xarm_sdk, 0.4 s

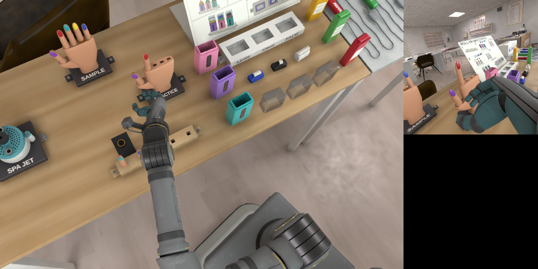R 582 31 167, 81 11 -57, 13 -99 -1, 27, tips 13 20 104, 17 59 105, 3 59 105. Base. Camera 177 239 1061, 24 -27 -93, -69 -73 3
arm.set_servo_cartesian([582.2, 30.6, 167.2, -179.2, -55.0, 6.5])
arm.set_gripper_position(283)
arm.move_thumb(13.3, 19.6, 104.1)
arm.move_index(17.5, 59.0, 105.2)
arm.move_middle(3.0, 59.0, 105.5)
base.move(0.0, 0.0, 0.0)

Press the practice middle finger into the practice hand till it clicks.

arm.set_servo_cartesian([558.5, 66.6, 146.1, -178.3, -54.7, 25.6])
arm.set_gripper_position(285)
arm.move_thumb(13.8, 19.5, 104.1)
arm.move_index(17.5, 58.9, 105.2)
arm.move_middle(3.0, 59.4, 105.0)
base.move(0.1, -0.2, 0.0)
